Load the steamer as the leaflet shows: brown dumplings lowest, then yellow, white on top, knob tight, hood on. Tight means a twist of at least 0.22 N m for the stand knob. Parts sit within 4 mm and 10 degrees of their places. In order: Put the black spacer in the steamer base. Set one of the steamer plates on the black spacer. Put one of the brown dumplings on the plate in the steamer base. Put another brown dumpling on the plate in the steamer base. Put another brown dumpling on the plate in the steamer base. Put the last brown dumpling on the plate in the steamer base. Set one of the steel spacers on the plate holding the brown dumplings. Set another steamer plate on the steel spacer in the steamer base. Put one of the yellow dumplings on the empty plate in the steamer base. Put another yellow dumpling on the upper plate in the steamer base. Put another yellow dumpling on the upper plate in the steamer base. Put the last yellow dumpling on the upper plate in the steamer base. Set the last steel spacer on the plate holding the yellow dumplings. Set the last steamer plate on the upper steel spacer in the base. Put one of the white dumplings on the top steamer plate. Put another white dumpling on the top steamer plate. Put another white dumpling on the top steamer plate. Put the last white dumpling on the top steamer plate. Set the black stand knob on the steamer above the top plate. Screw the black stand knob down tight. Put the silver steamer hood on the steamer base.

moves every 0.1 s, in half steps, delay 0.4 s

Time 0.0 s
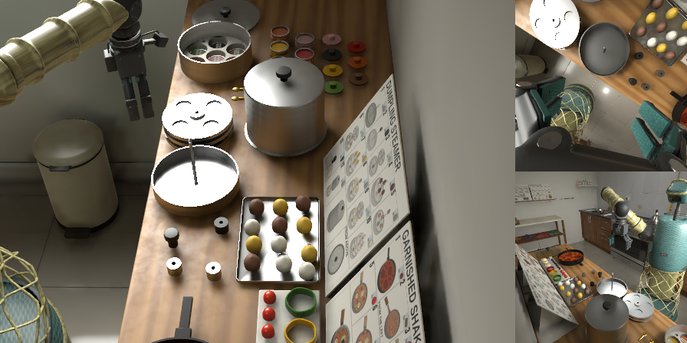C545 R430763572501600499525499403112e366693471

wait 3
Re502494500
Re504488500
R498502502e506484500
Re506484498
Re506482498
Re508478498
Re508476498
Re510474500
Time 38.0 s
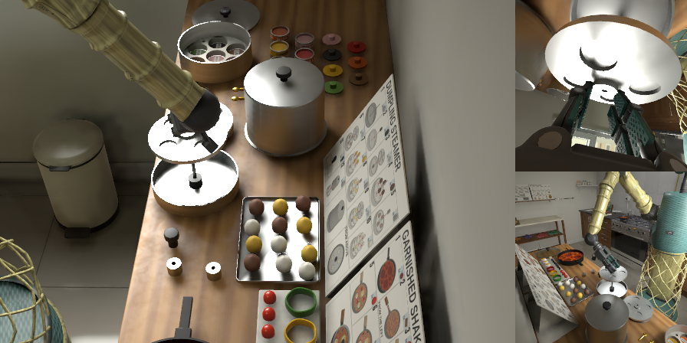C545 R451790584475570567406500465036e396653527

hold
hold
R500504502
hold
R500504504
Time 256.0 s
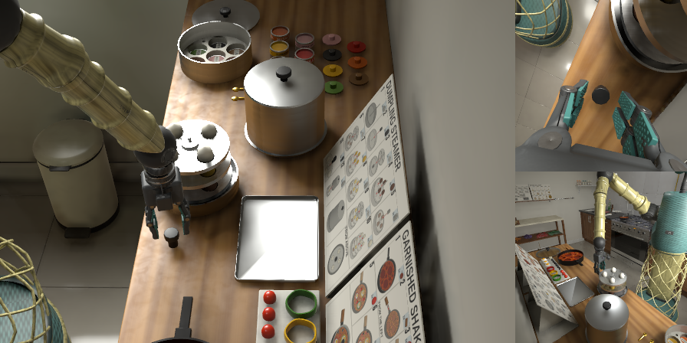C545 R443823537500600500599500517054e396661497

R498504500
R498500500
hold
R500498502500500500460
R500498502500500500460
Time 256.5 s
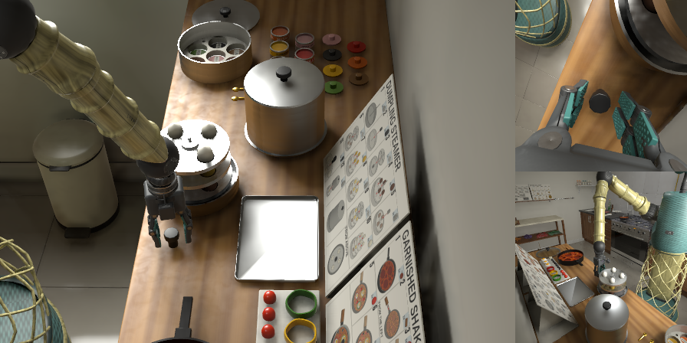C545 R444829537500600500599500517054e400665500

R500500500500500500460
R498500500500500500468
hold
hold
R500496502
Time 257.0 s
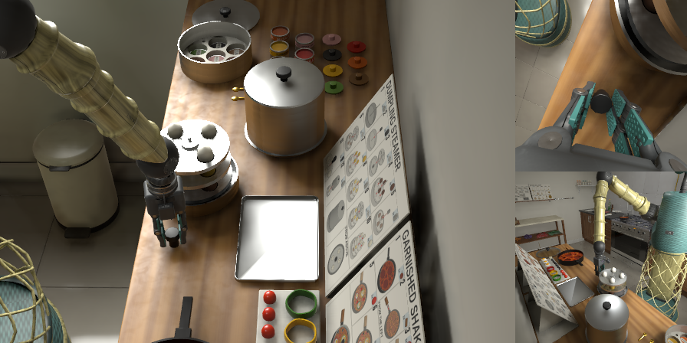C545 R443829537500600500599500517031e400665500

R500476502
R500458500
R500468500
hold
R500500502
hold
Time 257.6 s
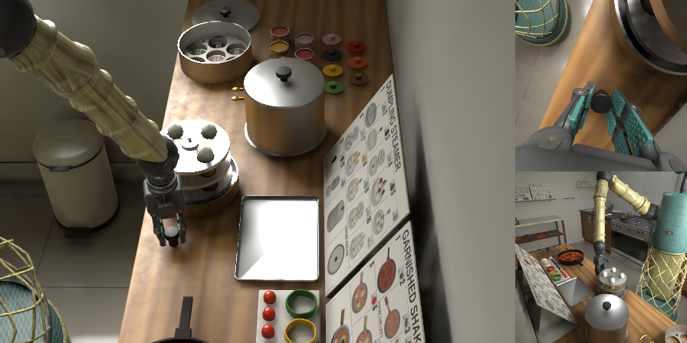C545 R443827537500600500599500517031e399664500

R500494502
R500474512500496500500
R503452526500492500500
R505430538498490500500
R505418548498486500500
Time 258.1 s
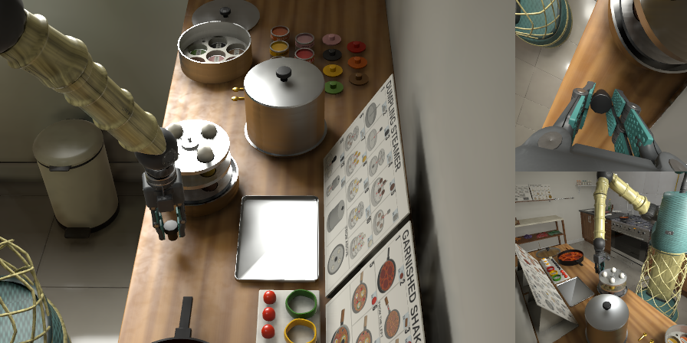C545 R444823537500600500599500517031e397661498

R507416558500482500500
R510420564502480502500e478478493
R512428574500478502500e488484502
R512436580500476500500
R512450580500476500500
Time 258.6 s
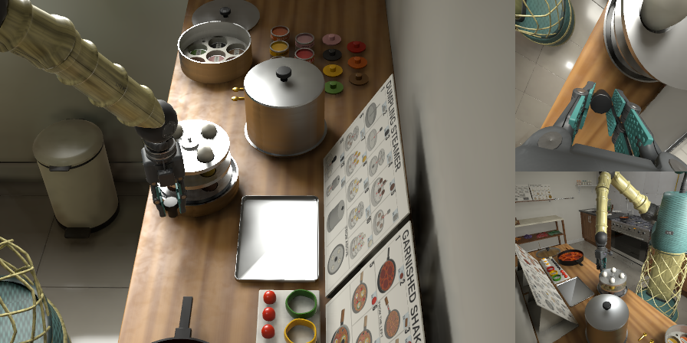C545 R445809545501600499597500525031e391654498

R510464578500476500500
R512474580502476500500
R512480582502476500500
R512488574502478500500
R507496558500482500500
